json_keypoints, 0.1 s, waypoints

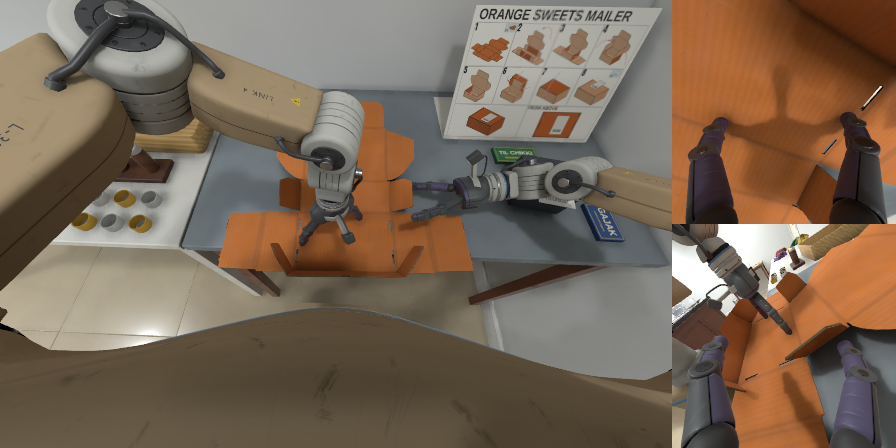R 383 -160 875, -7 96 -26, 86 -8 -51, 126, tips 0 -74 146, 0 73 147. L 332 22 815, 5 3 -100, -48 88 0, 126, tips 0 75 146, 0 -75 146. Base. Head 3 63. Camera 82 0 1338, 45 2 -89, 4 -100 0
{"right": {"points": [391.1, -275.4, 906.2, 320.5, -154.1, 912.3, 445.8, -165.4, 838.0], "thumb": [0.0, -74.2, 146.3], "index": [0.0, 73.0, 147.2]}, "left": {"points": [325.5, 18.6, 934.9, 296.9, 86.4, 815.3, 366.7, -41.9, 815.0], "thumb": [0.0, 74.9, 146.0], "index": [0.0, -75.2, 146.0]}, "base": [0.0, 0.0, 0.000], "head": [0.044, 1.103]}

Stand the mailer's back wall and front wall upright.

{"right": {"points": [403.5, -260.0, 889.5, 333.3, -138.6, 898.0, 457.6, -149.3, 822.0], "index": [0.0, 73.9, 147.1]}, "left": {"points": [325.1, 19.5, 927.5, 297.7, 83.9, 807.7, 364.6, -38.2, 807.7], "thumb": [0.0, 63.4, 149.4], "index": [0.0, -64.1, 149.4]}, "base": [-0.1, -0.1, -0.001]}
